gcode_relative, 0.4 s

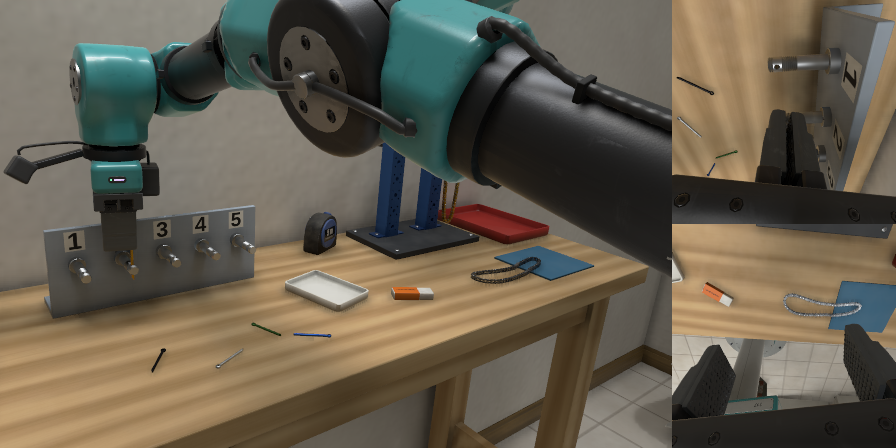R 632 -357 254, 0 0 -100, 0 -100 0, 94. L 845 132 112, 1 0 -100, 87 -49 1, 3. Camera 246 477 347, 58 -76 -30, -78 -62 6

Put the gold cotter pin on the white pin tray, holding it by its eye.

T2 G91 G1 X-7.2 Y-8.8 Z39.3 A1.1 B-1.2 C-2.3 S4.9
